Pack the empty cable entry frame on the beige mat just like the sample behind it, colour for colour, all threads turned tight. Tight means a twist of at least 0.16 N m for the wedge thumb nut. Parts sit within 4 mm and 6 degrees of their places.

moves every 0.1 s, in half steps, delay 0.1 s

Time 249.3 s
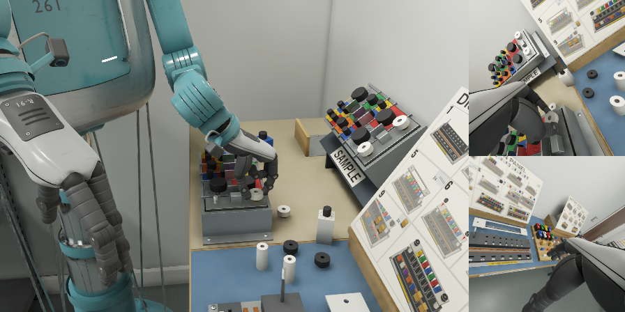C527 R464556327500600500577500436096t515488623i521606624m504606625e384545356 L510603419501600500402501482010t515471624i515435625m506456569e473560487

L502500499500608500500
L502500499499608503500m500500497
L500500500499610503500
L500500500498610501500e584442573
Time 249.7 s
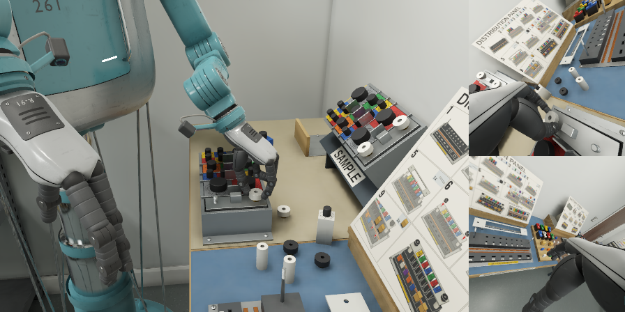C527 R464556327500600500577500436096t515488623i521606624m504606625e384545356 L510603419500600501418500557010t515471624i516435625m506456566e487554507

L500500500498608501500m500500497
L500502500499608503500
L500502500501604502500
L501500502501594502500m500499499
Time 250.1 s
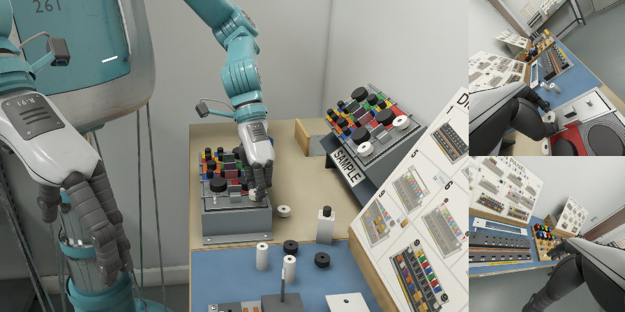C527 R464556327500600500577500436096t515488623i521606624m504606625e384545356 L510603419501600500481500598010t515471624i516435625m506456563e504540514

L503502501499586503500
L503502501499584503500
L503500501501584502500
L502500499500590500500
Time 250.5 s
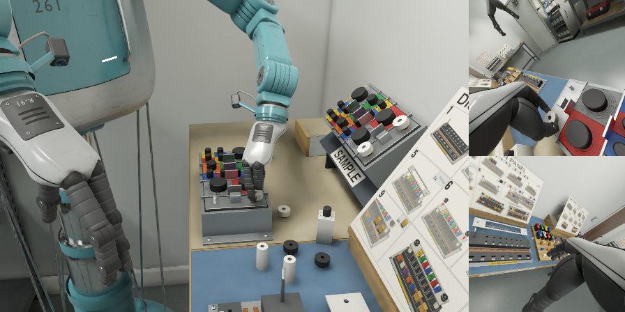C527 R464556327500600500577500436096t515488623i521606624m504606625e384545356 L510603419500600500541500591010t515470624i516435625m506455563e513531507

L501500497500600500500
L499500498499580503500
L499500498501540502500
hold
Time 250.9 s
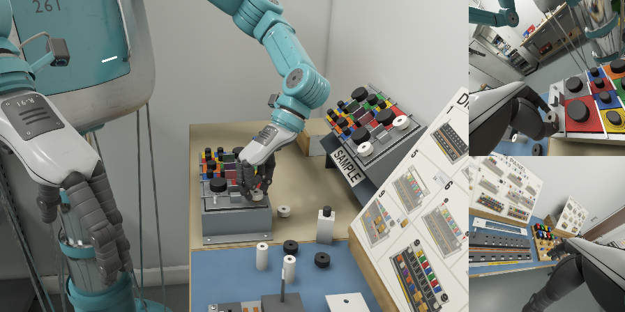C527 R464556327500600500577500436096t515488623i521606624m504606625e384545356 L510603419499600500581501559010t516471624i516435625m506455563e513531494

L500500500500502500500
hold
hold
Lt501484495i501515495
L500496500500494500500t501492498i501507498
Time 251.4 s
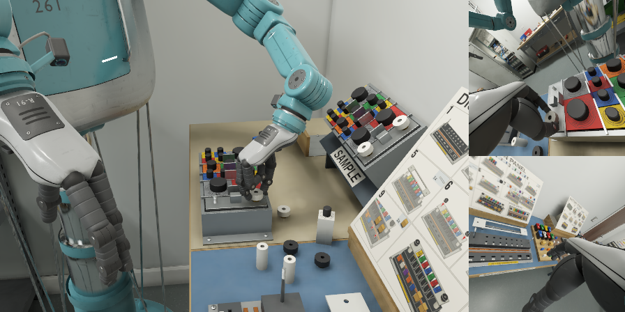C527 R464556327500600500577500436096t515488623i521606624m504606625e384545356 L510603419499600499581501558010t516471624i516435625m506455563e513531494

L500492500500482500500t500501500i501500500e507490519
L500488500502450499500i501499500
L502484499501420497500t500502500i500499500
L499490503500410500500t500502500i500498500
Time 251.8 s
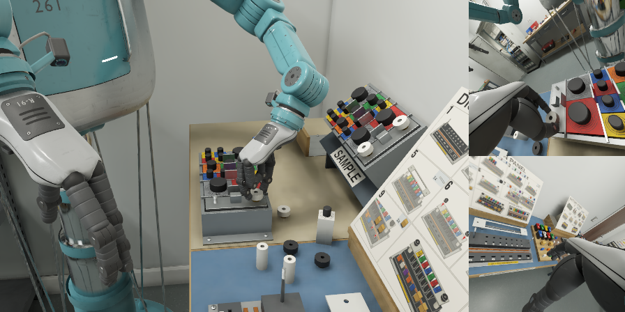C527 R464556327500600500577500436096t515488623i521606624m504606625e384545356 L510601419500600501564499577013t515472624i516433625m506455563e514529503

L496496501498414501500e481520561
L497500499500416500500
L500500500500412500500t500502500m500501504e459546537
L502498499498410501500i499500500m500502507
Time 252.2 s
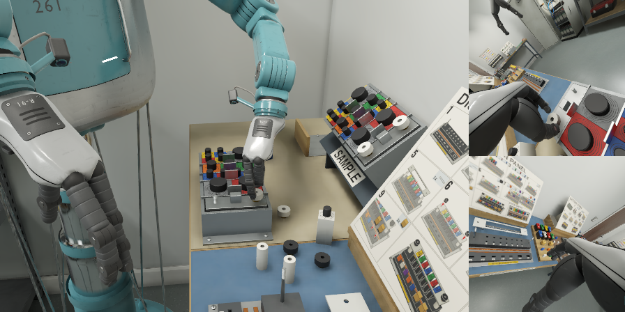C527 R464556327500600500577500436096t515488623i521606624m504606625e384545356 L510600419500600501508499600015t515474624i516432625m506455563e509534513

L500500500500404500500i499499500m500502508
L502500499499396498500t500501500m500500506
L502500499499388498500m500499504
L502502499502384499500m500499503
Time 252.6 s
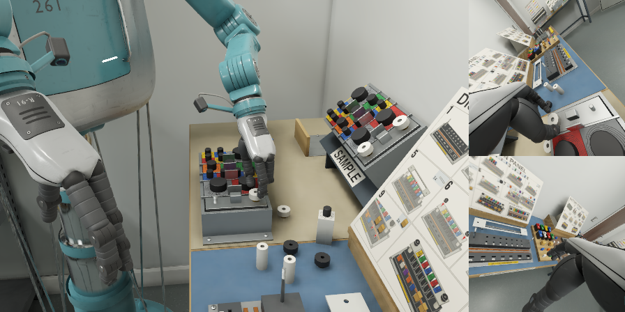C527 R464556327500600500577500436096t515488623i521606624m504606625e384545356 L510600419500600500449500586016t515475624i515431625m506458571e499545513

L500502500502384499500
L500502500502386499500m500500502e425542407
L499502503502386499500
L498502501504386499500
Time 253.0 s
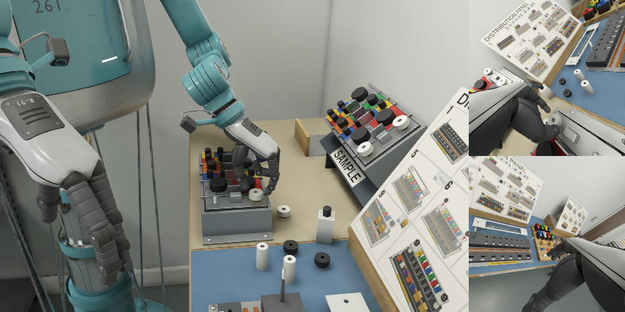C527 R464556327500600500577500436096t515488623i521606624m504606625e384545356 L511600419500600498401500511017t515475624i515430625m506457574e479558494

L496508500504404500500
L496516500504432500500e473494429
L498518501502462499500
L500510500500484500500
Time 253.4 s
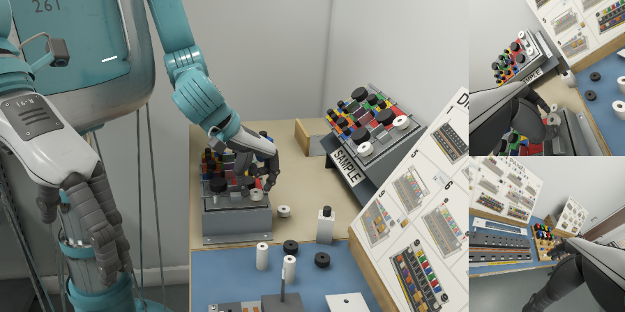C527 R464556327500600500577500436096t515488623i521606624m504606625e384545356 L510602419500600500411500455017t515475624i515430625m506457574e472559480

hold
hold
Lt500498500i500502500
Lt500496500i500504500
Lt500496500i500504500
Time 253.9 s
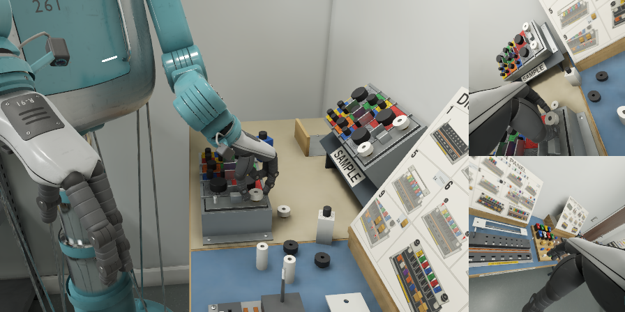C527 R464556327500600500577500436096t515488623i521606624m504606625e384545356 L510603419500600500414500449016t515475624i515431625m506457574e471558478

Lt500496500i500505500
Lt500501500i500505500
Lt500495499i500505499m500500499
Lt501488497i502511497m500500497
Lt501482495i502515495
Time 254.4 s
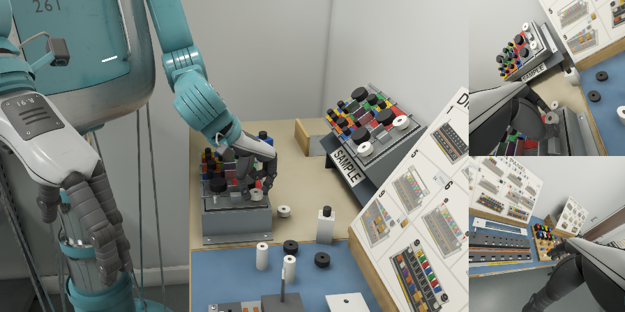C527 R464556327500600500577500436096t515488623i521606624m504606625e384545356 L510603419500600500414500449012t515473624i515435626m506457574e471558478

L498500501500508500500m500500497
L500500500500542500500t501482495i502516495m500500497
L500500500500580500500m500500497
L500500500500600500500m500500497e551498598
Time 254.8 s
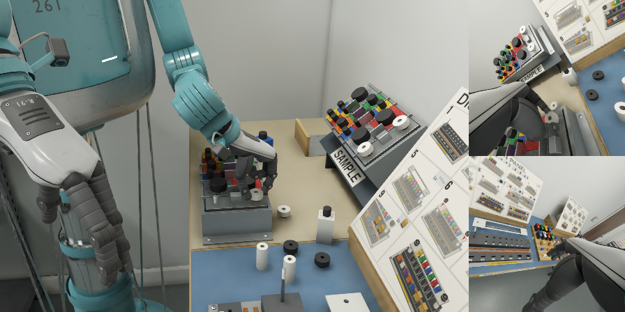C527 R464556327500600500577500436096t515488623i521606624m504606625e384545356 L510603419500600500408500460010t515471624i515435625m507457570e472559481

L500500500500606500500
L500502500500606500500m500500497
L501502502500606500500
L501500502501606502500m500500497e578446575
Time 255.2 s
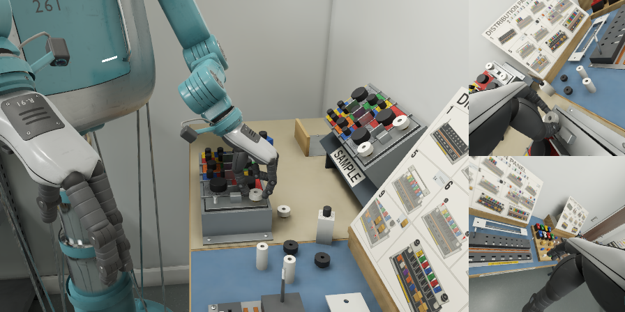C527 R464556327500600500577500436096t515488623i521606624m504606625e384545356 L510603419501600500409501541010t515471624i515435625m507456567e487554505

L500500500499606503500
L500502500499606503500
L500502500499604503500i503517494m500499498
L501502502499596503500
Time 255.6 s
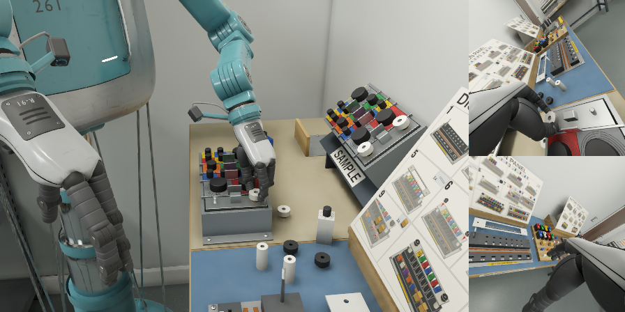C527 R464556327500600500577500436096t515488623i521606624m504606625e384545356 L510603419501600500455500589010t515471624i515435625m507457564e499544513

L503502501501586502500
L503502501501580502500
L503502501500580500500e535460457
L503502501500582500500
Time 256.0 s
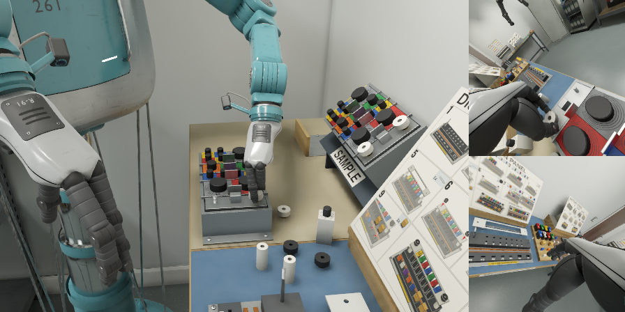C527 R464556327500600500577500436096t515488623i521606624m504606625e384545356 L510603419500600500518500598010t515471624i515435625m507456563e512532510

L503500501501590502500
L502500499501596502500
L499500498499570503500
L499500498498532501500
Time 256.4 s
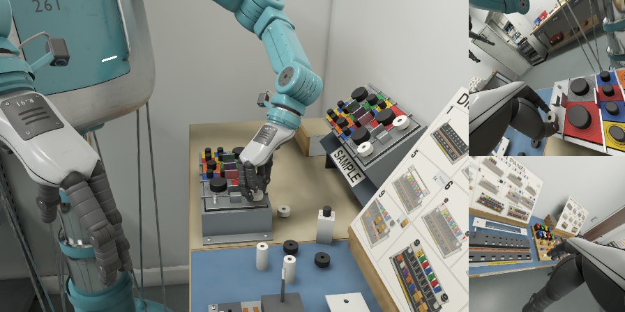C527 R464556327500600500577500436096t515488623i521606624m504606625e384545356 L510603419500600500577500564010t516471624i515435625m507456563e514529495

L500500500500508500500
hold
Lt500486496i502515496
L500496500502494499500t500494499i501506499
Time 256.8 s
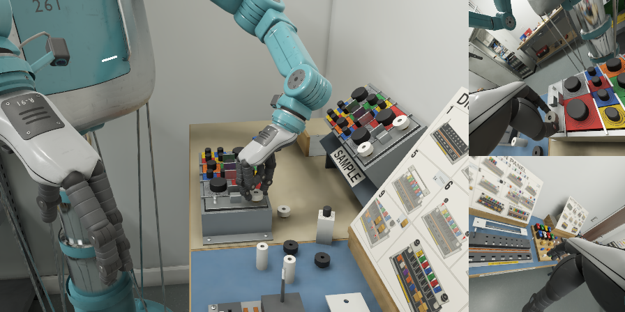C527 R464556327500600500577500436096t515488623i521606624m504606625e384545356 L510603419500600499581501558010t516471624i515435625m507456563e514529494

L500492500500486500500t500501500i500499500
L502490499500458500500
L503486501502426499500t501502500i500499500
L499488503502412499500t500502500i500498500
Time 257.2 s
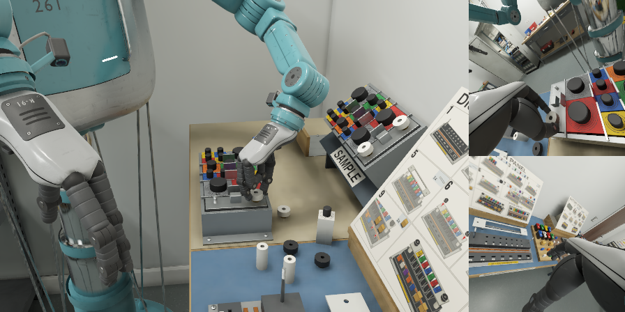C527 R464556327500600500577500436096t515488623i521606624m504606625e384545356 L510602419500600500567500574013t515472624i515433625m507456563e515528502

L498494501498410501500e488510564
L496500500498410501500e460546556
L497500499498410501500t500502500m500501504e432578546
L502498499500406500500m500501506
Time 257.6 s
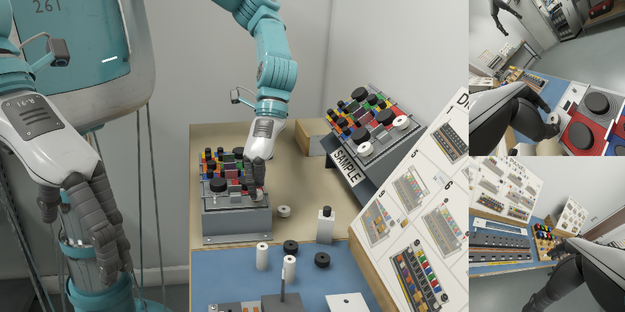C527 R464556327500600500577500436096t515488623i521606624m504606625e384545356 L510601419500600500517500599015t515474624i515431625m507456563e511532511

L503500503500400500500m500500506e420578509
L504504500499404498500m499500506
L503514501501426497500m500500502
L500520500501452497500m500500502
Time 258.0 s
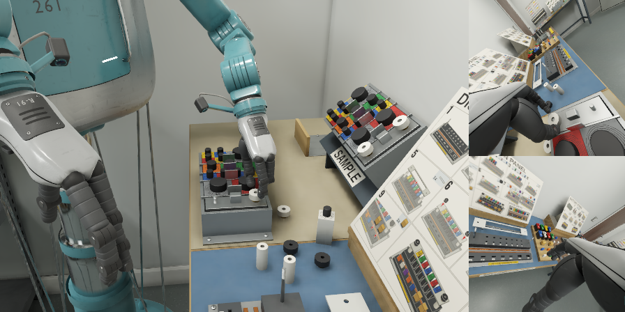C527 R464556327500600500577500436096t515488623i521606624m504606625e384545356 L510601419500600499445501584016t515475624i515431626m506457570e492550513

L501516502502476499500m500500502
hold
Lm500500502
Lm500500502
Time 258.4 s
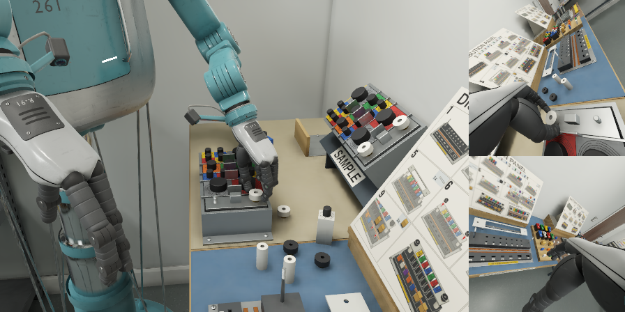C527 R464556327500600500577500436096t515488623i521606624m504606625e384545356 L510603420500600500433500574016t515475624i515431626m506457572e489552511

Lt500496500i500504500
Lt500495500i500505500
Li500506500
L499500498t499500500i500503500
Lt500495498i501506498
Lt501488497i502512496m500500497
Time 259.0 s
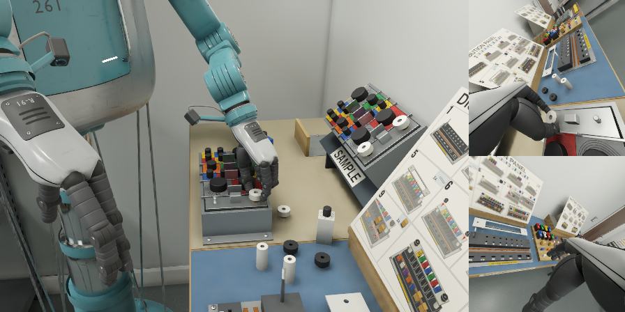C527 R464556327500600500577500436096t515488623i521606624m504606625e384545356 L510603419500600500433500574012t515473625i515434626m506457574e489553511

Lt502482495i503517495
Li502516495m500500497
Lm500500497
Lm500500497
L500500500500504500500m500500497
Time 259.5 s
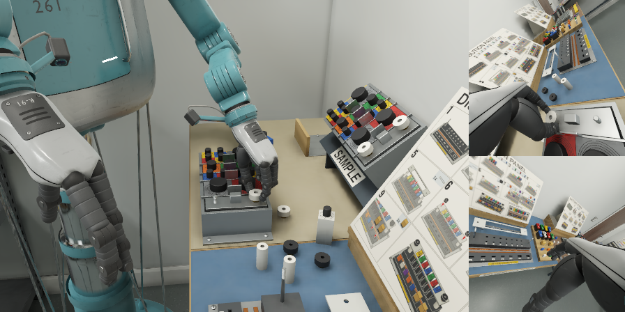C527 R464556327500600500577500436096t515488623i521606624m504606625e384545356 L510603419500600500433500574010t515471624i515436625m507457570e489553511

L500500500500514500500
L500500500500522500500m500500497
L500500500500526500500
L500500500500528500500
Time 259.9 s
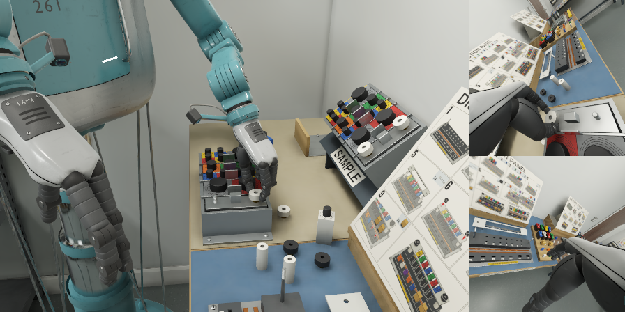C527 R464556327500600500577500436096t515488623i521606624m504606625e384545356 L510603419500600500440500580010t516471624i515436625m507457567e491551512

L500500500500528500500m500500497
L500500500500526500500
L500500500500526500500
L498500501499524503500t499483495m500499499
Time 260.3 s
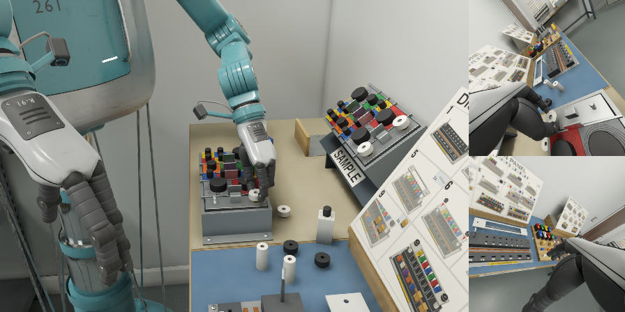C527 R464556327500600500577500436096t515488623i521606624m504606625e384545356 L511603419501600500459500591010t518471624i515436625m507456563e497546514

L498500501499514503500
L500500500500506500500
Lt497484495i503517495m500499500
hold
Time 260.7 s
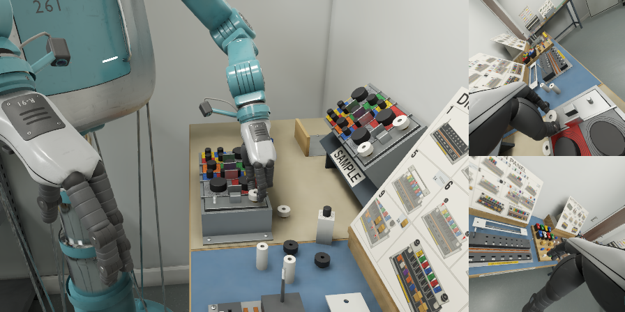C527 R464556327500600500577500436096t515488623i521606624m504606625e384545356 L510603419500600499467501594010t518471624i515436625m507456563e498545515

L500500500500504500500
L500500500500514500500
L499500498500524500500
L499500498500528500500
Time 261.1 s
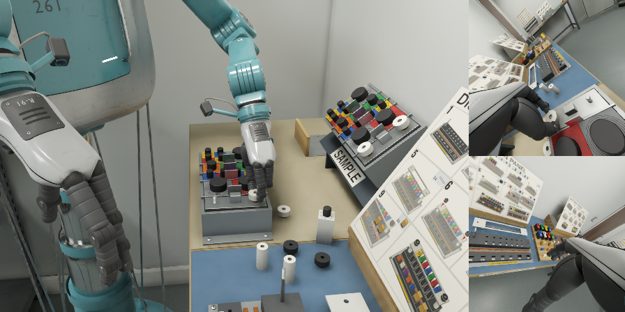C527 R464556327500600500577500436096t515488623i521606624m504606625e384545356 L510603419500600500471500596011t518471624i515435626m507455563e499544515

L500500500500530500500t495484495i503517494
L500500500501530502500
L497500499501530502500
L497500499500530500500
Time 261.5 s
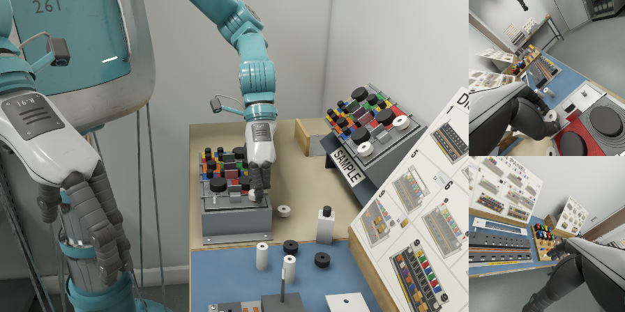C527 R464556327500600500577500436096t515488623i521606624m504606625e384545356 L511603419500600500493500600011t519471624i515435625m507455563e505539513

L498500501500530500500
L497500499500530500500t493484495i503518494
L497500499500528500500
Le512488491
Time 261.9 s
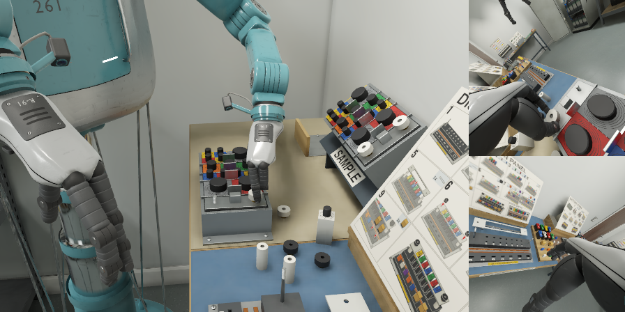C527 R464556327500600500577500436096t515488623i521606624m504606625e384545356 L511603419501600500511500599009t516470624i515436625m507455563e508537512

L494500500501506502500
hold
hold
L492500501501510502500
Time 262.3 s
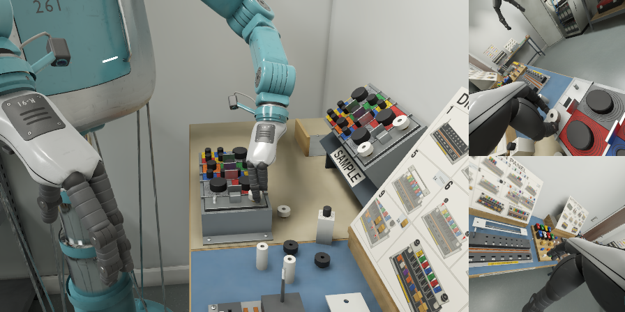C527 R464556327500600500577500436096t515488623i521606624m504606625e384545356 L511603419500600500518500598009t515470624i515436625m507455563e509535511

L492500501500520500500
L491500499500524500500
L491500499501522502500
L491500499501514502500
